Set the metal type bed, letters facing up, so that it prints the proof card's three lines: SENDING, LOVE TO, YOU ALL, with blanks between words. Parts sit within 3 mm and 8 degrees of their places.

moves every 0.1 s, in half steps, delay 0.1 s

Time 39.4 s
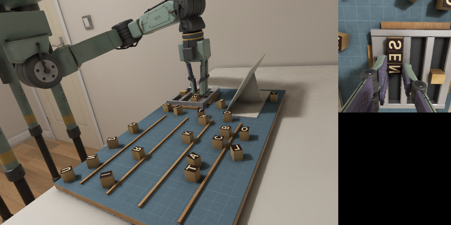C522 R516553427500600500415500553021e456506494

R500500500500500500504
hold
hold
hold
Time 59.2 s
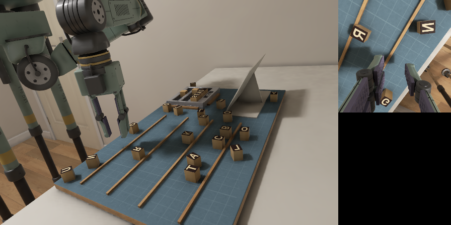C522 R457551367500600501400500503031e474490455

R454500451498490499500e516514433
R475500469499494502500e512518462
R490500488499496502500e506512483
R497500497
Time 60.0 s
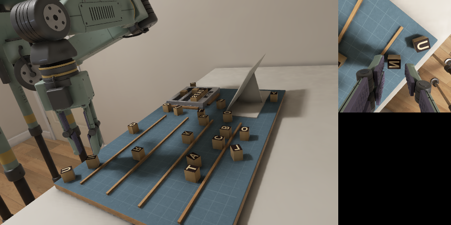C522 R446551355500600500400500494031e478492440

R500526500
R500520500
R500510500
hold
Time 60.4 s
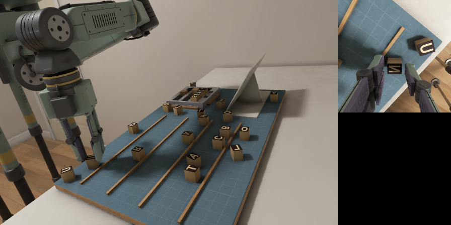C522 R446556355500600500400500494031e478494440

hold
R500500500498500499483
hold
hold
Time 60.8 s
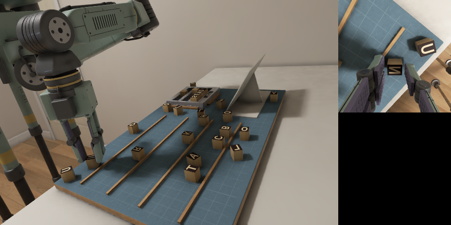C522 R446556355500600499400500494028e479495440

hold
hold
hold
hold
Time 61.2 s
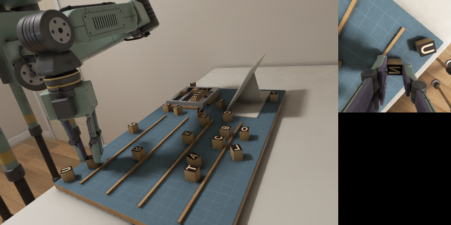C522 R447556355500600499400500494022e479495440

hold
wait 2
R500482500
R502464501500500500490
R508452507500502500500
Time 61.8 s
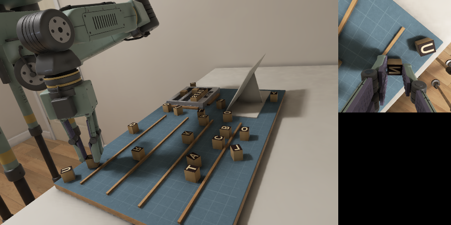C522 R446555355500600499400500494021e478494440

R518450520502506501500e491482524
R538464542502510501500e489494552
R556486561502512501500e491514578
R575500581500516500500e486532601
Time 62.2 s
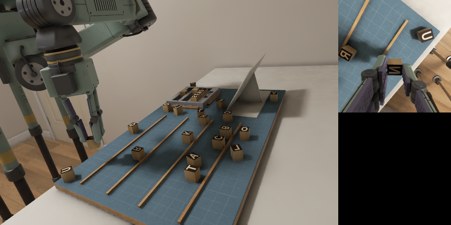C522 R451545360500600500400500498021e477491446

R589502595500520500500e478540607
R594502603500522500500e469542606
R594502603502522501500e459520600
R593502600503522499500e450496588
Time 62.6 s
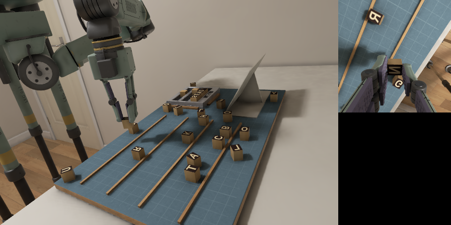C522 R468545379499600499401499511021e472500468

R595500601503522499500e452502578
R593500600501522498500e452496566
R594502603501522498500e453492557
R594502603501522498500e462502546
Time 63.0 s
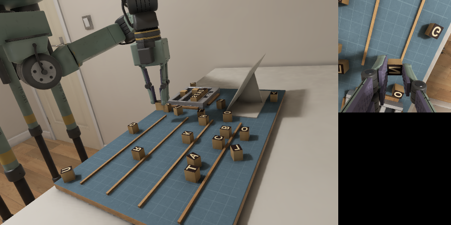C522 R488546400499600499404499527021e462500486

R596502604503522499500e475516533
R595502601503522499500e483516523
R592502598501522498500e481490516
R583502588501520498500e484478509
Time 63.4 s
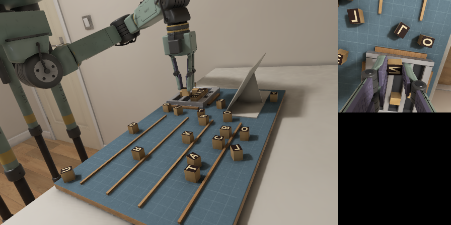C522 R507546422499600499409499542021e456502493

R567500572501516498500e492488504
R548500550501512498500
R529500530
R513500511503502499500
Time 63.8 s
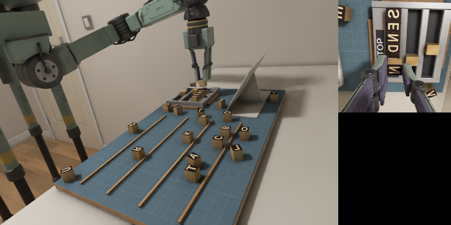C522 R521546437499600499415499552021e454501495

R506500502
hold
hold
R500514500499500497500
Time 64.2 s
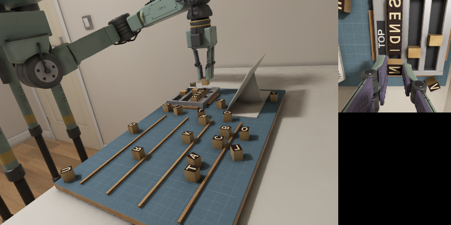C522 R523546439499600500416499554021e454501494

R500526500
R500530500
R501522498
R501518498
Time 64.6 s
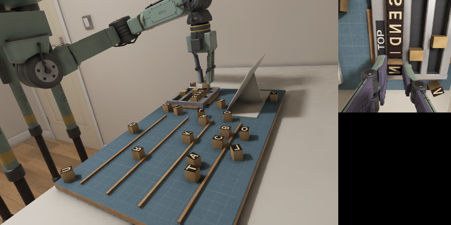C522 R524550439500600499416500554021e454503495

R499514497
R499512497
R500512496
R499504497
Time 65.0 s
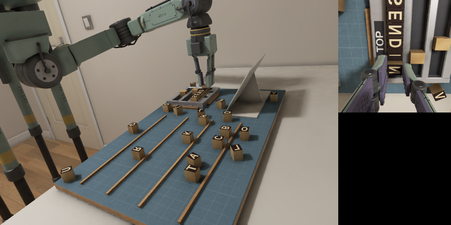C522 R523553439500600500416500554021e454505496

hold
hold
hold
R500500500500500500510
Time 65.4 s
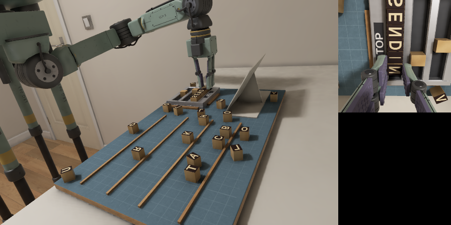C522 R523553439500600500416500554021e454505496

R500500500500500500504
hold
hold
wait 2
R500490500
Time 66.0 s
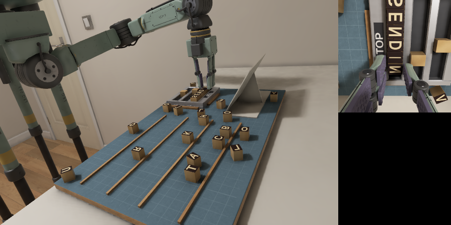C522 R523553439500600499416500554026e454505496

R499480497500498500505e499484497
R490482492500494500500e499484497
R480492484500486500500e495490502
R462500469500472500500e492492505
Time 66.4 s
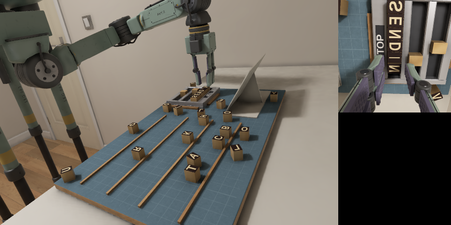C522 R522550438500600500414500551031e454503495

R443500451500458500500e489486507
R424500436500446500500e490482505
R411500424500436500500e494476498
R405502418499430502500e499470491
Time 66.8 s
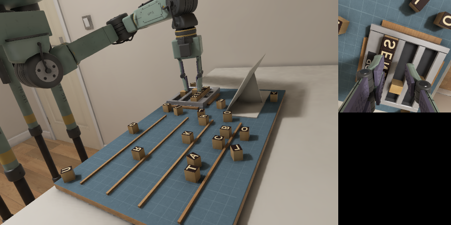C522 R509550427501600500402501521031e452500496

R403502417499428502500e504466484
R403502417497428501500e506460477
R403502417497430501500e513464471
R404502420499430502500e528486465
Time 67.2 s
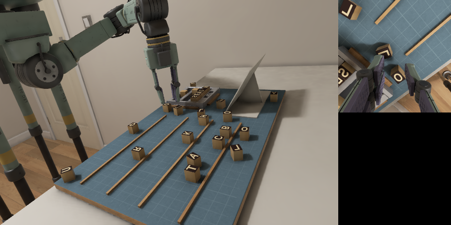C522 R489551409501600500405501469031e452492493

R408502421499434502500e535492457
R419500430497442501500e537504456
R430500440497450501500e534502459
R454500462499466502500
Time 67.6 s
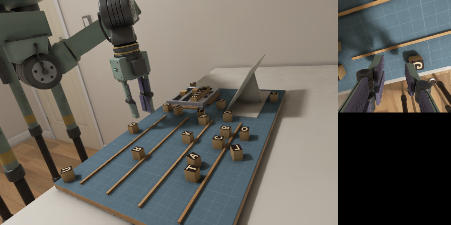C522 R470551394501600500428501431031e459489484

R471500474499478502500
R487502489
hold
R500500500
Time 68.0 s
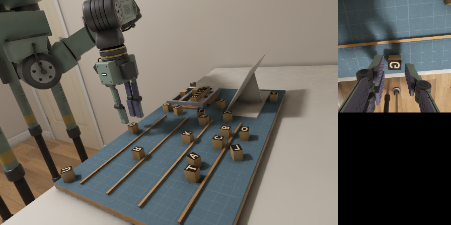C522 R465551389501600500438501421031e462488479

hold
R500500500
R500510500500498500500
R500520500
R500522500
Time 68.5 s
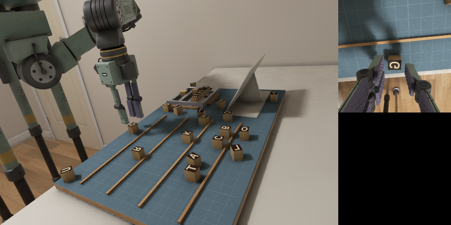C522 R465552389500600500439500421031e462488480

R500518500
R500510500
hold
R500500500
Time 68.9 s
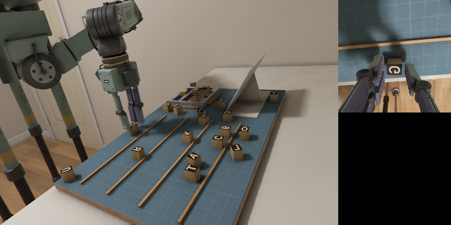C522 R465556389500600500439500421031e463490479

R500500500499500502483
hold
hold
hold
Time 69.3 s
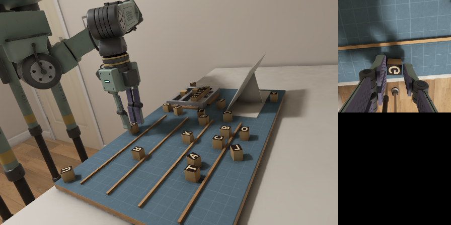C522 R465556389499600500439499421022e463490480

hold
hold
hold
hold
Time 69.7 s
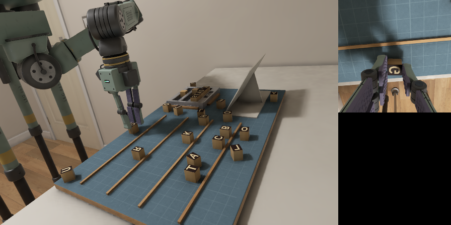C522 R465556389499600500439499421022e463490480

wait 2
R500484500
R501466503
R508450507500506500500
R519448518500514500500e484490515
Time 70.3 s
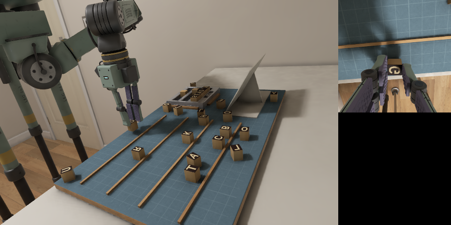C522 R465552389500600500439499421021e462489480

R540464536500528500500e481508529
R562486553500542500500e484532539
R581500568501556498500e483550545
R594502581503564499500e481552546
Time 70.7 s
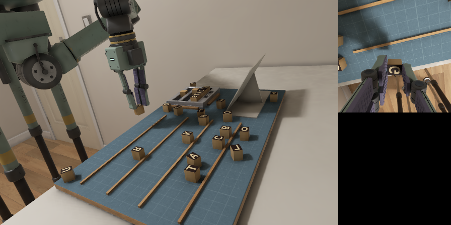C522 R473545396499600499425499434021e459492486

R600502588503568499500e481548540
R603502591503572499500e473512533
R601504591501572498500e476504525
R602502589501570496500e485512518
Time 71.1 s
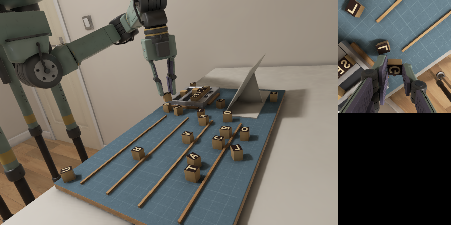C522 R493545414499600499403499477021e454500494

R600504586501568496500e490500509
R600502586503570497500e495492502
R589500578503562497500e503498497
R575502564501550498500e508508495
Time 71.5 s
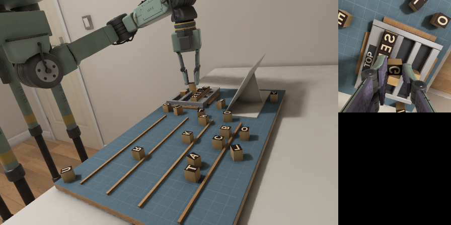C522 R514545432499600499404500527021e452501496

R552502545501536498500
R533502527501522498500
R515500512503510497500
hold
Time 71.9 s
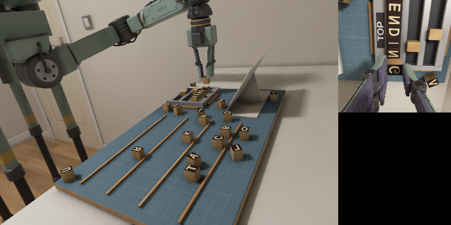C522 R525546443500600499415500552021e454502495

hold
hold
R501514498497500501500
R501524496
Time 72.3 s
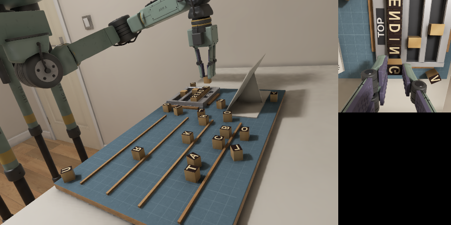C522 R526546443501600501415500553021e454502495

R501524496
R500516496500502500500
R499512497
R500512500
